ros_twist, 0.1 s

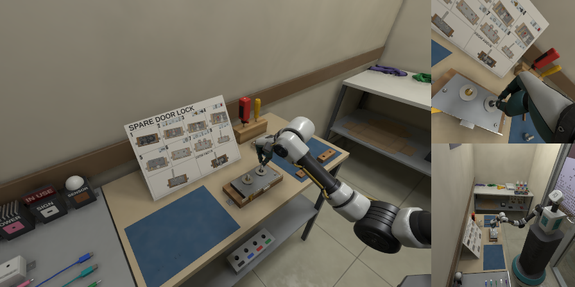R 573 -339 906, 3 -2 -100, 95 -30 3, 0, tips 16 35 125, 17 51 125, 6 45 63, -10 43 56, -22 42 51. Base. Camera 320 224 1452, 52 -60 -61, -77 -64 -3

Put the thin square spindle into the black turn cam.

twist: {linear: {x: 0.003, y: -0.002, z: -0.018}, angular: {x: 0.00, y: 0.00, z: 0.00}}
gripper: {position: 0.000}
thumb: {thumb_x: 0.000, thumb_y: 0.000, thumb_z: 0.000}
index: {index_x: 0.000, index_y: 0.000, index_z: 0.000}
middle: {middle_x: 0.000, middle_y: 0.000, middle_z: 0.000}
ring: {ring_x: 0.000, ring_y: 0.000, ring_z: 0.000}
little: {little_x: 0.000, little_y: 0.000, little_z: 0.000}
cmd_vel: {linear: {x: 0.000, y: 0.000}, angular: {z: 0.00}}
